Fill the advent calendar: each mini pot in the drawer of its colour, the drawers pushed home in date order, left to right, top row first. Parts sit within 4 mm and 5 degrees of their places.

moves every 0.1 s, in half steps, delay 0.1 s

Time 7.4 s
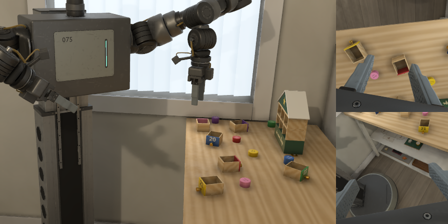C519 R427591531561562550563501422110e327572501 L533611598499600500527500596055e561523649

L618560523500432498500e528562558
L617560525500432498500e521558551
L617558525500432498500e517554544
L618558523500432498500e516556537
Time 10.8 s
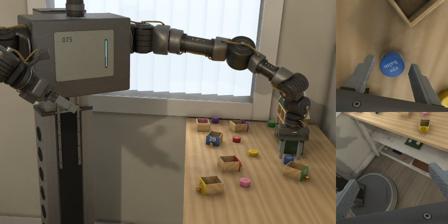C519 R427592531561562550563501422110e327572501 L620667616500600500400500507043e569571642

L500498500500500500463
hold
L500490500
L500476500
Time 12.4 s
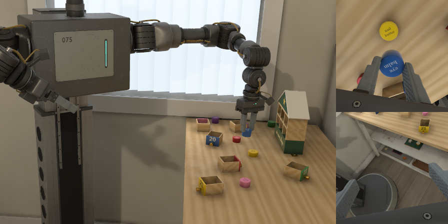C519 R427592531560562550563501423110e327572501 L576648642497600497421496439035e559564701

L398510581497434504500
L403510578497434504500e433498594
L428514560499450504500e450480564
L464526532500474502500e477476528
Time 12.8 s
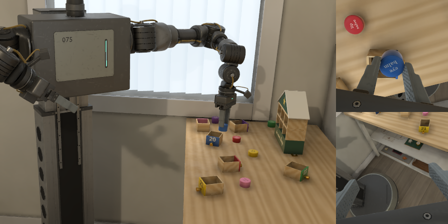C519 R427591532560562550563501423110e327572501 L556650658498600494457493410035e546565720

L490530508e498490502
Le503500496
hold
hold
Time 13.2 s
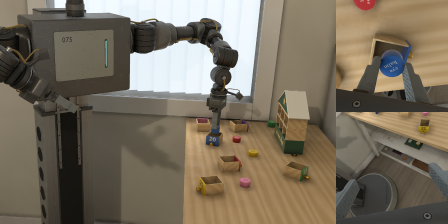C519 R428592531560562550563501422110e327572501 L554655660497600494463493407035e545564720

hold
L500526502
L502550502
L501546504502500500500
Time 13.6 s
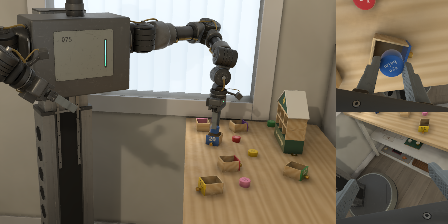C519 R427591532561562550563501422110e327572501 L554656661497600494463493407035e546564720

L501524504504500499500
L500514502509500495500
L498512500509500495500
L498508498507500497500
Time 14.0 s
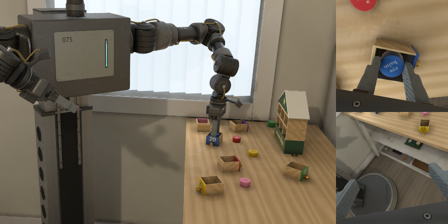C519 R427591532561562550563501422110e327572501 L554663661498600497463497407035e549564716

hold
hold
hold
hold
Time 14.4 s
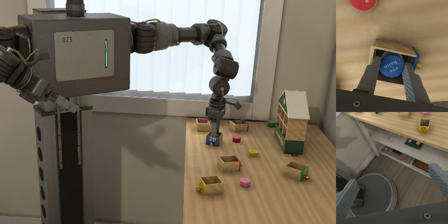C519 R427592532560562550563501422110e327572501 L554664661500600500463500407035e551565714

L500498500500500500519
L500496500
L500494500
L500494500
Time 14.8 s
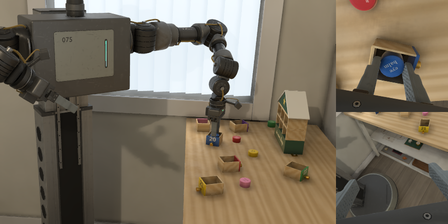C519 R427592531561562550563501422110e327572501 L554664661500600500463500407039e551564714

L500490500
L500482500
L500464500
L502444498500502500500
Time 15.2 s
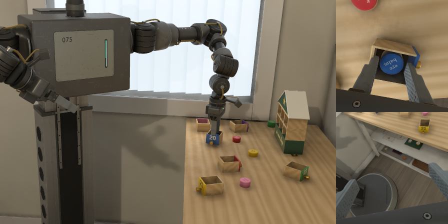C519 R427592531560562550563501422110e327572501 L554661661500600500463500407042e549564715

L516426489500512500500
Re500502500 L533420475500524500500e510484488
L551444462502536500500e526482466
L561476454502544500500
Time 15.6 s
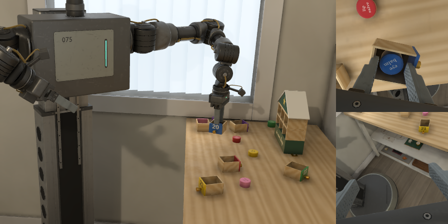C519 R427591532561562550563501422110e327572501 L557647659500600499455499411042e549562716

L568496449500546500500
L565500453500544500500
L547500466500534500500
L528500479500522500500
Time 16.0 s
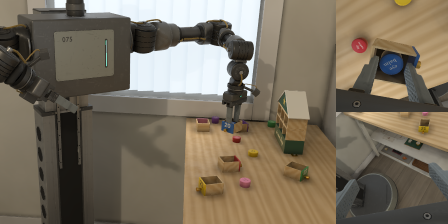C519 R428592532560562550563501422110e327572501 L572645648499600500427499431042e558563703

L519500485500514500500
L517500485500512498500
L519500487500512498500
L521498487500514500500
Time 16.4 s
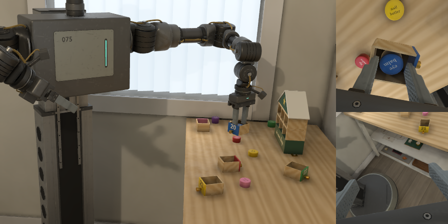C519 R427591532561562550563501422110e327572501 L576645645500600500420500440042e560564700

L523498484500518500500
L538498470500528500500
Re498500500 L556500457500540500500e524488445
L570500448500548500500e526482432
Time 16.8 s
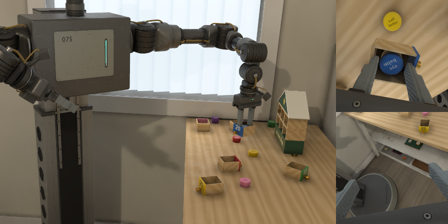C519 R427591532561562550563501422110e327572501 L581645641499600500413500451042e562564695

L582498441498556498500e526480421
L589500435498564500500e526474401
L591506433500566500500e525476385
L584530440500558498500e518494385
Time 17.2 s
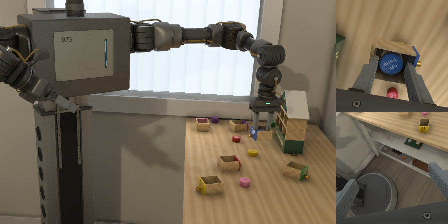C519 R427591532561562550563501422110e327572501 L600645627499600500400499494042e569558672

L561560454500544498500
L533578475500524498500
L510582492
L500566502
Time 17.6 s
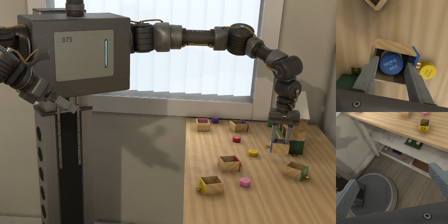C519 R427592531561562550563501422110e327573501 L611655619499600501402499520042e570562658

L497542504498500500500
hold
L498506500
hold
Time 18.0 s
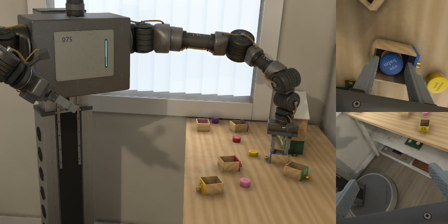C519 R427591532561562550563501423110e327573501 L611664619500600500402500521042e570567656

hold
hold
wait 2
L498504500500500500492
hold
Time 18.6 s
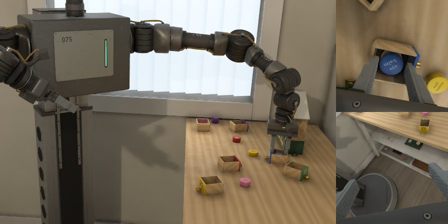C519 R427592532561562550563501422110e327573501 L611664619499600500402499521042e570567655

hold
hold
hold
L500486500
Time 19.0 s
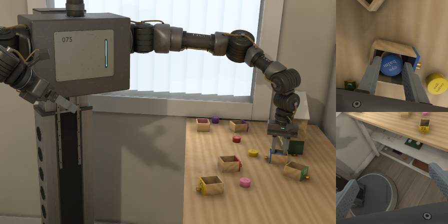C519 R427591532561562550563501422110e327573501 L611664619500600500402499521034e570567656

L497470504
L486450520500496500500
L470438545500494500500
L451454570500492500500
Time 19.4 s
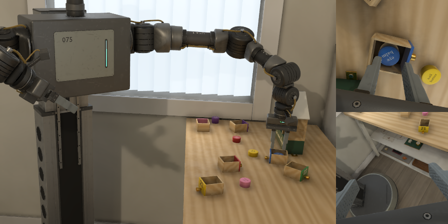C519 R427592531560562550563501423110e327573501 L608655623500600500402500519034e570562665

L437484592500488500500
L431504603500486500500
L431508603500486502500
L431506603500488502500
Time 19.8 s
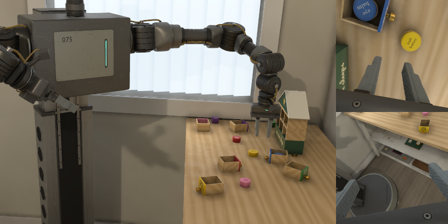C519 R428591532560562550563501423110e327573501 L594654644500600500400500510034e564563691

L429506601500488500500
L432508598500488500500
L440510589500488502500
L459520558
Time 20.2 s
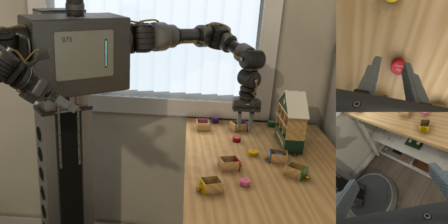C519 R427591532561562550563501423110e327573501 L580655664500600500400500501034e552566713

L484528522
L497522504
L502510498
hold
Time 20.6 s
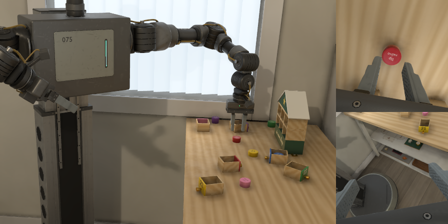C519 R428592531560562550563501422110e327573501 L578659667500600500400500501034e550566715

hold
hold
L500516500500498498520
L500532500
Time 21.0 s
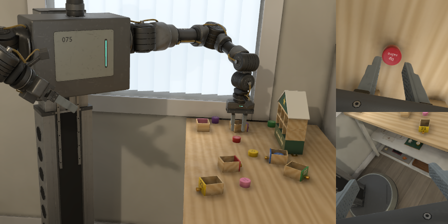C519 R427591532561562550563501422110e327573501 L578661667500600500400500500034e550566714

L500540502
L500538502
L500524502
hold
